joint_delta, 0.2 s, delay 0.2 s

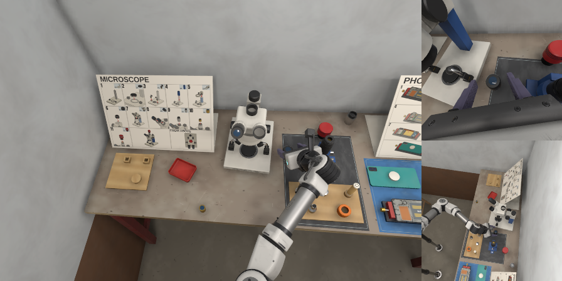R joints -66 67 92 117 149 73 -58, 823 54 73, 71 8 -70, 10 -99 -1, 65. Torso joints 606. Base. Camera 391 339 924, 53 -1 -85, -16 -98 -8

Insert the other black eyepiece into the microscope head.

R504477524464528463508489 B500500500
